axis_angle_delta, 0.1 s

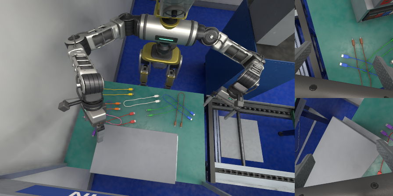R 617 -242 415, 55 -10 -83, -63 -70 -33, 110. L 428 305 301, 45 -22 -87, -44 -90 0, 110. Base. Camera 666 -42 971, -35 -1 -94, -14 99 4

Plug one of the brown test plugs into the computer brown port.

right position: -2.7 3.2 -5.9; rotation: -0.54 0.33 0.78 12.0
left position: 0.0 0.0 0.0
